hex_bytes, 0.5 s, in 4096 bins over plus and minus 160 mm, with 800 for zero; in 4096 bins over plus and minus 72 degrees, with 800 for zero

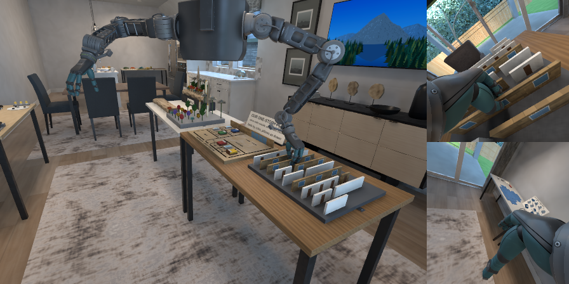R -561 160 988, 0 100 0, -27 0 -96, 96, tips 15 -12 123, 21 106 124, 4 106 125, -13 107 122. L 404 485 984, 2 100 -4, -46 5 89, 3, tips 15 -37 124, 24 -55 126, 6 -55 125, -10 -40 61. Base. Camera 1366, 1 37 93, 100 -2 0

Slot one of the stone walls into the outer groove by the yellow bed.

8008008008008008000008008008008008008008008008008008008008BD84E473800800800FF28008008008008008008008008008007F37D3800800800
